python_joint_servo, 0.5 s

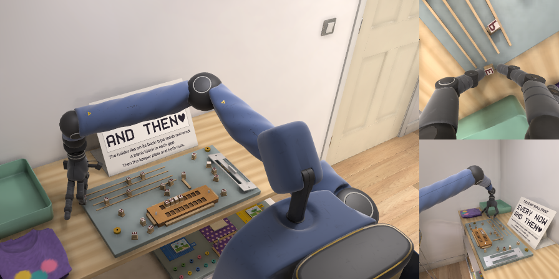R joints 110 -12 -118 66 -67 31 25, 823 272 52, -1 0 -100, -81 58 0, 73, tips 0 -20 177, 15 25 178, -15 126 155. Torso joints 550. Base. Camera -498 650 1310, 66 -46 -60, -54 -84 6
arm.servo_j([1.915, -0.212, -2.064, 1.150, -1.178, 0.534, 0.436])
arm.gripper.move(0.073)
arm.move_thumb(0.000, -0.020, 0.177)
arm.move_index(0.015, 0.025, 0.178)
arm.move_middle(-0.015, 0.126, 0.155)
torso.move(0.550)
base.move(0.000, 0.000, 0.000)

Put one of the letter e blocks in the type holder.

arm.gripper.move(0.065)
arm.move_thumb(0.000, -0.016, 0.177)
arm.move_index(0.015, 0.014, 0.178)
arm.move_middle(-0.015, 0.126, 0.156)
